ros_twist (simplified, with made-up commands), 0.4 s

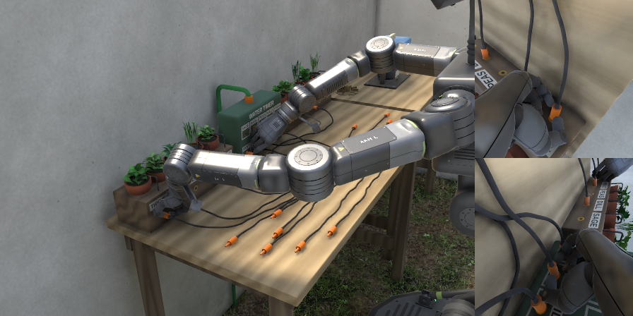R 657 48 833, 67 -3 -74, -5 99 -9, 10, tips 18 29 107, 18 64 108, 6 44 72, -10 40 64, -21 39 59. L 657 519 837, 67 32 -67, 9 86 50, 10, tips 20 -29 107, 19 -62 108, 7 -45 62, -10 -43 56, -22 -42 51. Base. Camera -141 1270 1524, 53 -73 -44, -82 -56 -6

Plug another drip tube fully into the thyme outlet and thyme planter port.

right_twist: {linear: {x: -0.034, y: 0.004, z: -0.006}, angular: {x: 0.00, y: -0.01, z: -0.05}}
right_gripper: {position: 0.010}
right_thumb: {thumb_x: 0.000, thumb_y: 0.000, thumb_z: 0.000}
right_index: {index_x: 0.000, index_y: 0.000, index_z: 0.000}
right_middle: {middle_x: 0.000, middle_y: 0.000, middle_z: 0.002}
right_ring: {ring_x: 0.000, ring_y: 0.001, ring_z: 0.005}
right_little: {little_x: 0.000, little_y: -0.001, little_z: 0.002}
left_twist: {linear: {x: -0.034, y: 0.002, z: -0.006}, angular: {x: -0.01, y: -0.03, z: 0.04}}
left_gripper: {position: 0.009}
left_thumb: {thumb_x: -0.003, thumb_y: -0.004, thumb_z: 0.000}
left_index: {index_x: -0.001, index_y: -0.006, index_z: 0.000}
left_middle: {middle_x: 0.000, middle_y: 0.003, middle_z: 0.017}
left_ring: {ring_x: 0.002, ring_y: 0.005, ring_z: 0.015}
left_little: {little_x: -0.002, little_y: 0.000, little_z: 0.006}
cmd_vel: {linear: {x: 0.000, y: 0.000}, angular: {z: 0.000}}
